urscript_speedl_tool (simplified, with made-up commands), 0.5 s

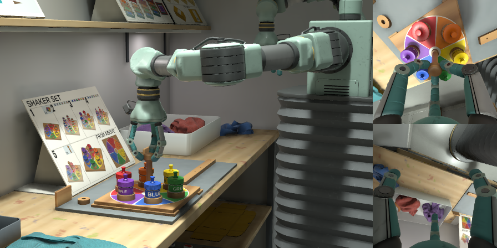R 302 142 2093, 0 100 0, -50 0 -87, 142, tips 0 -82 147, 71 41 147, -71 41 147. L -99 319 1413, 0 100 0, 28 0 96, 25, tips 0 20 145, 17 -10 146, -19 -10 146. Base. Camera 447, 0 16 99, 100 0 0

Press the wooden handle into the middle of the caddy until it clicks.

right: speedl(in_tool([0.001, 0.001, -0.001, 0.00, 0.00, 0.00]), a=5)
right: rq_move(0)
right: set_thumb([0.000, 0.000, 0.000])
right: set_index([0.000, 0.000, 0.000])
right: set_middle([0.000, 0.000, 0.000])
left: speedl(in_tool([-0.002, -0.001, -0.039, 0.00, 0.00, 0.00]), a=5)
left: rq_move(148)
left: set_thumb([0.000, 0.036, 0.003])
left: set_index([0.031, -0.017, 0.003])
left: set_middle([-0.029, -0.016, 0.003])
set_base([0.000, 0.000, 0.000])
